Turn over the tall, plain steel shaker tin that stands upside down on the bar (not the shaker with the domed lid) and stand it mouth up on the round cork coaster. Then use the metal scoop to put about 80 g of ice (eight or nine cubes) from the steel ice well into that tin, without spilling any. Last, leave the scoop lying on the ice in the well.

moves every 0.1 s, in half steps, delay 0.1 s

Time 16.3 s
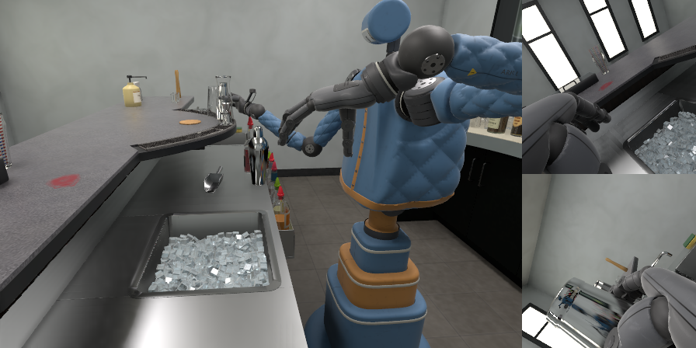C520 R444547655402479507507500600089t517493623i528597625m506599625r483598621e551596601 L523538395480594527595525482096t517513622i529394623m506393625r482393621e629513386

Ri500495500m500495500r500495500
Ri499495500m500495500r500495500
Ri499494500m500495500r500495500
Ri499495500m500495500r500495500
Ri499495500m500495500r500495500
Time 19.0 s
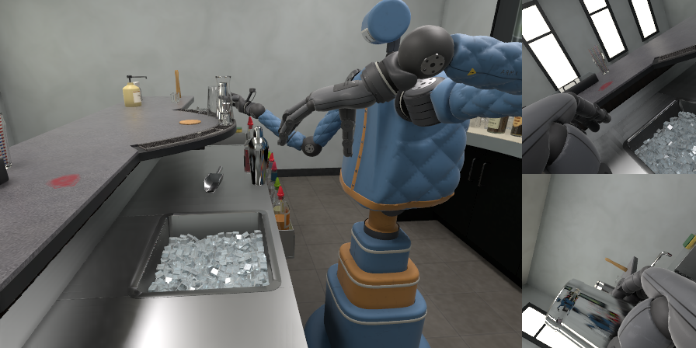C520 R444543655402480506507498600056t516507625i526578624m506579624r484582621e550595605 L523538395480594527595525482096t517513622i529394623m506393625r482393621e629513386

R502418486519500483500
R498406478528500475500
R495398472536500470500e471444572
R495396468539500465500e468432574
R497398468540500463500e462424563
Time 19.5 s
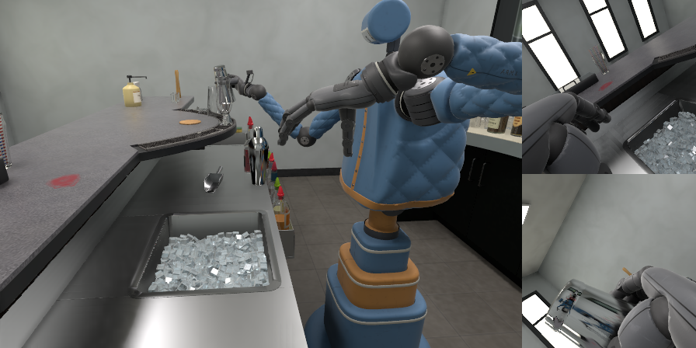C520 R443522649400500505504474596056t516507625i526578624m506579624r484582621e544582621 L523538395480594527595525482096t517513622i529394623m506393625r482393621e629513386

R494404466541500465500e462418551
R491416467541500465500
R489430469540500463500
R485446468540500463500
R483454468541500465500
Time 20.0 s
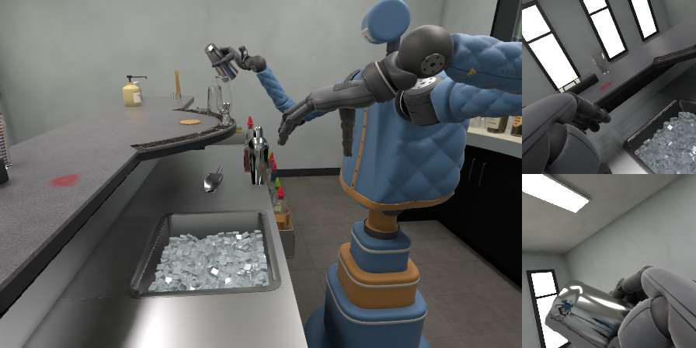C520 R439500639407535513487437577056t516507625i526578624m506579624r484582621e534560631 L523538395480594527595525482096t517513622i529394623m506393625r482393621e629513386

R483460468539500465500
R481464469539500465500
R478474467540500463500
R474486468540500463500
R470502468539500463500
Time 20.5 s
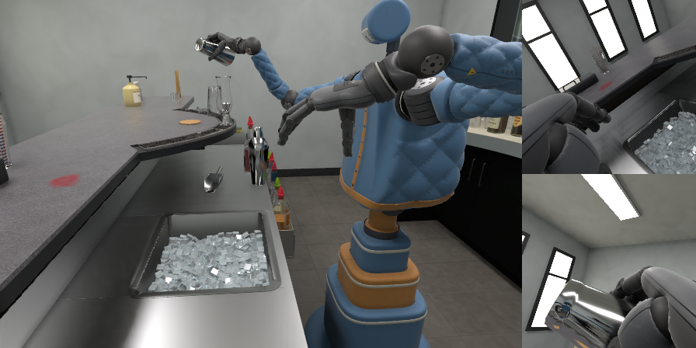C520 R434493632422555530465422552056t516507625i526578624m506579624r484582621e526544629 L523538395480594527595525482096t517513622i529394623m506393625r482393621e629513386

R469516471539502465500
R469524471539502465500
R467526471539500463500t502523499
R465534471539500463500
R463546472539500463500
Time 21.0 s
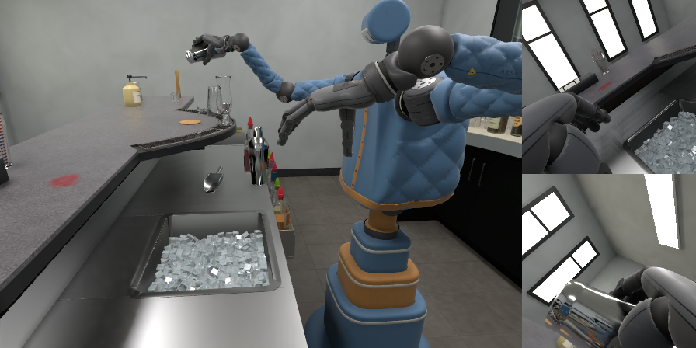C520 R425500624444563553438425523055t517507625i526578624m506579624r484582621e520536621 L523538395480594527595525482096t517513622i529394623m506393625r482393621e629513386

R461562472539500463500e484490466
R457574473539500463500e483494460
R455586473539500463500e482498452
R455590475539500463500
R460590480539500463500
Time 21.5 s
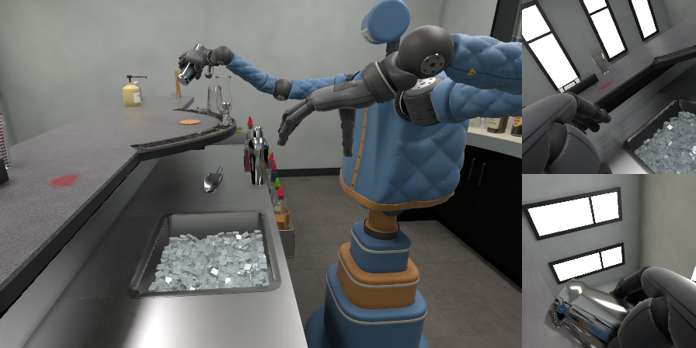C520 R413520617466555577414448499055t517507625i526577624m506579624r484581621e516535609 L523538395480594527595525482096t517513622i529394623m506393625r482393621e629513386

R468588489537500464500
R481580507537502464500
R494572523537502464500
R506560536533500466500
R515550540530500471500
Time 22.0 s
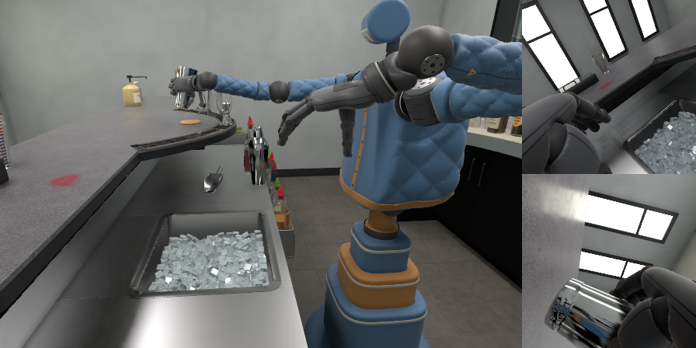C520 R407542618484532593402484488055t517507625i526577624m506579624r484581621e513537598 L523538395480594527595525482096t517513622i529394623m506393625r482393621e629513386

R516534534521500478500
R510518521512500488500
R506506509505500495500
R505500503500500498500
hold
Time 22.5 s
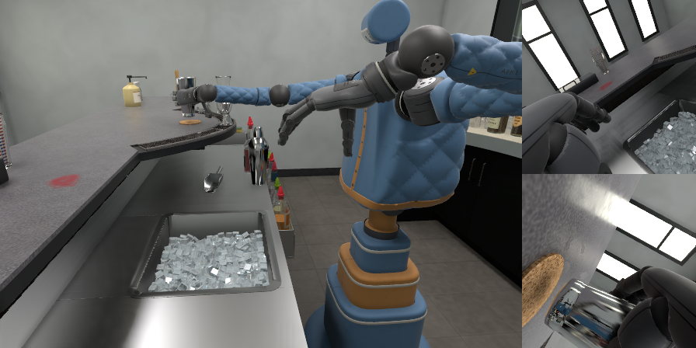C520 R409549624487520597401500487055t517507625i526577624m506579624r484581621e514540599 L523538395480594527595525482096t517513622i529394623m506393625r482393621e629513386

hold
hold
hold
R507496503
hold
hold
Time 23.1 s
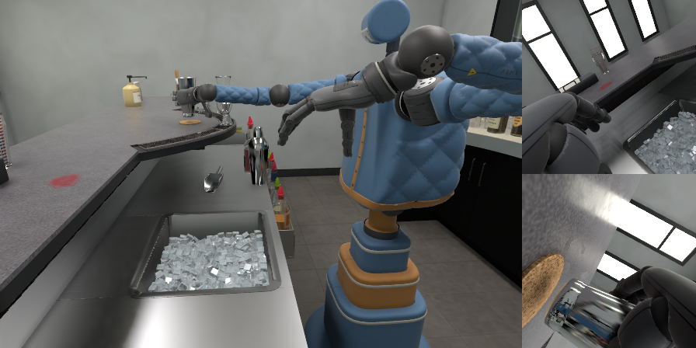C520 R409549625487521597401500487055t517507625i526577624m506579624r484581621e514540600 L523538395480594527595525482096t517513622i529394623m506393625r482393621e629513386

Rt500522500i499482497m500489498r500495499
hold
hold
R504500501
R506502501
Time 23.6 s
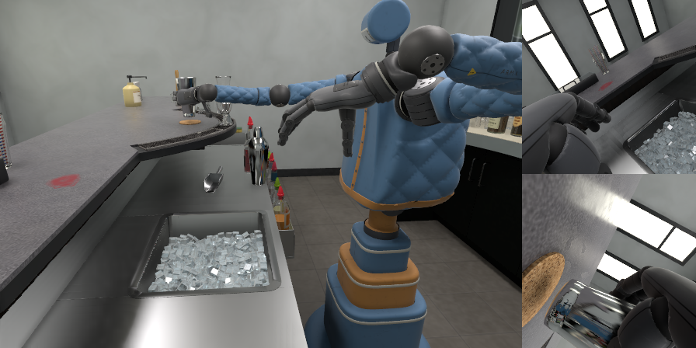C520 R409549625487521597401500487056t517506625i526577625m506578625r484581621e514540600 L523538395480594527595525482096t517513622i529394623m506393625r482393621e629513386

R506506501
R507508503
R507514503
R509516503
R509514503
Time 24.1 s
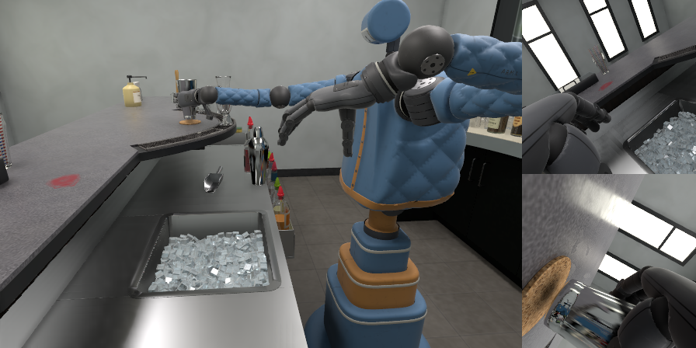C520 R410553624487521597401500487056t517506625i526577625m506578625r484581621e515542601 L523538395480594527595525482096t517513622i529394623m506393625r482393621e629513386

R507510503
R507506503
R507504503t499523499
hold
R502500502
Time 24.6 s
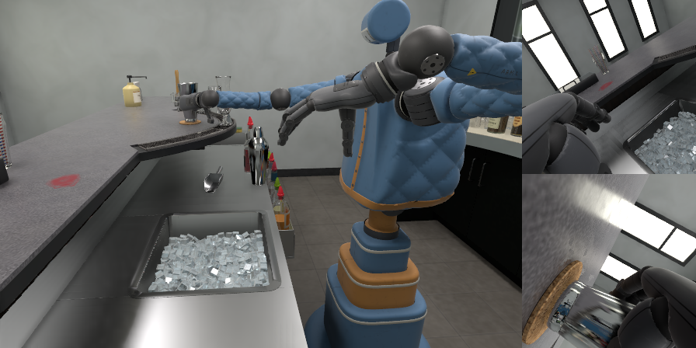C520 R411555625487521597401500487055t517506625i526577625m506578625r484581621e515544602 L523538395480594527595525482096t517513622i529394623m506393625r482393621e629513386

hold
R504500501500500500500
hold
hold
Rt501517500i499487498m500492498r500496500
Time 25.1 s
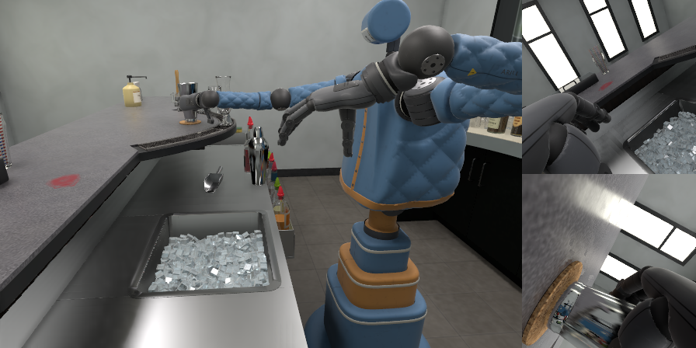C520 R411555625487521597401500487056t516506624i526577625m506579625r484581621e515544602 L523538395480594527595525482096t517513622i529394623m506393625r482393621e629513386

Rt500506500i500496499m500497499r500499500
Rt500499500i500501500m500501500r500501500
Rt500499500i500501500m500501500r500501500
Rt500499500i500501500m500502500r500502500
Rt500499501i500502500m500502500r500503500
Rt500495501i501507500m500507500r499507500
Rt501487498i502520500m500517500r499514500
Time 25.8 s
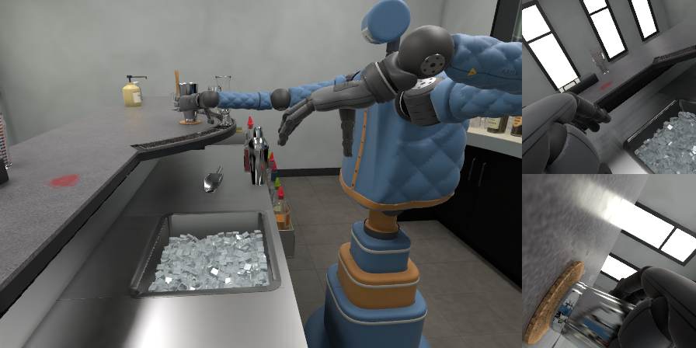C520 R411556624487521597401500487066t515500625i527582625m506583625r484586621e515544602 L523538395480594527595525482096t517513622i529394623m506393625r482393621e629513386

Rt502484496m500518500r499515500
Rt502487496
Rt501495498
Rt500501501i500501500
Rt500504502
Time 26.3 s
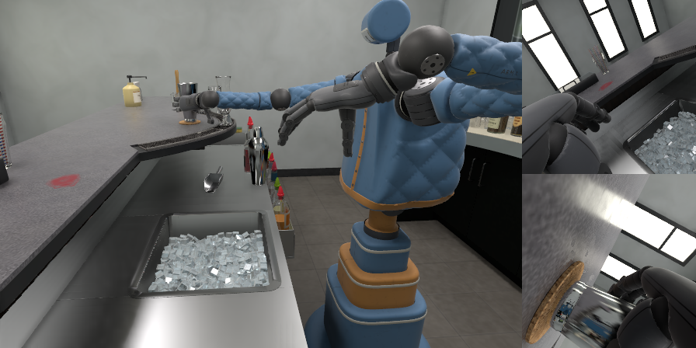C520 R411556624487521597401500487096t517486621i528600625m506600625r483600621e515544602 L523538395480594527595525482096t517513622i529394623m506393625r482393621e629513386

R504496499t499505502
R503494495t499505502
R505488481
R510480464
R513472445t500501500
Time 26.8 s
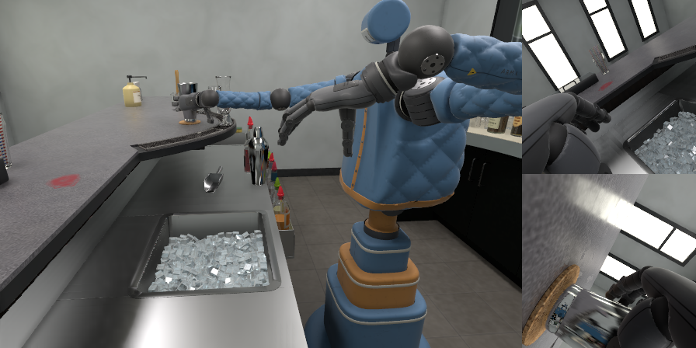C520 R411553620487521597401500487092t517492623i528600625m506601625r483601621e515544601 L523538395480594527595525482096t517513622i529394623m506393625r482393621e629513386

R515464433496498501500
R521456434490492500500e498486500
R529450444483488497500
R536444460475482496500
R541438469467476495500
